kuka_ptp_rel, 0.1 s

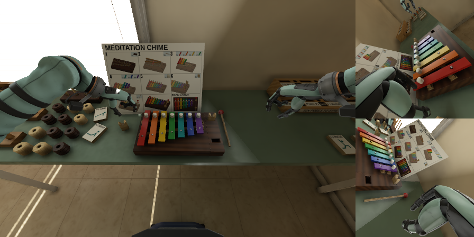R joints 59 105 -32 120 122 -62 21, 491 -303 952, 0 0 -100, 82 57 0, 13, tips 13 21 105, 13 57 106, 5 37 62. L joints 67 68 -34 104 121 -84 4, 546 192 893, 0 -1 -100, -40 92 -1, 27, tips 12 -12 104, 13 -66 106, 5 -36 62. Torso joints 134. Base. Head 0 34. Camera 226 0 1234, 64 0 -77, 0 -100 0

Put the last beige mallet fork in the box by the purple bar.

R: GRIP(13.6)
L: PTP_REL {A1 -2.61, A2 0.87, A3 0.97, A4 -0.06, A5 -0.46, A6 1.36, A7 -2.12}
L: GRIP(27.2)
